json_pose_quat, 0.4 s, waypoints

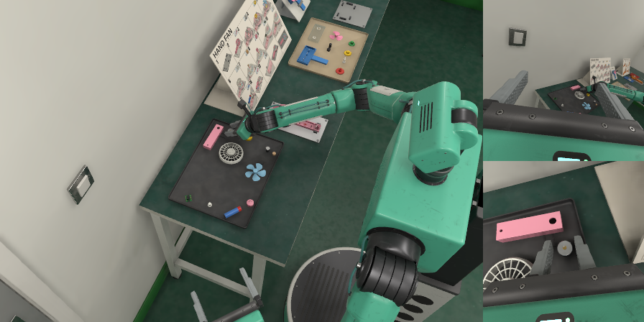R 701 -299 27, 71 -6 -70, -7 -100 1, 35. L 417 418 475, 73 -68 -7, -67 -73 13, 110. Base. Camera 252 718 1526, 20 -50 -84, -92 -38 1
{"right": {"position": [0.701, -0.299, 0.027], "rotation": [0.017, 0.922, -0.031, 0.385], "gripper": 0.035}, "left": {"position": [0.417, 0.418, 0.475], "rotation": [0.291, 0.696, -0.227, 0.616], "gripper": 0.110}, "base": [0.000, 0.000, 0.000]}

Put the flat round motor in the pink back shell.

{"right": {"position": [0.701, -0.298, 0.027], "gripper": 0.000}, "left": {"position": [0.417, 0.417, 0.475], "rotation": [0.291, 0.695, -0.227, 0.616]}}
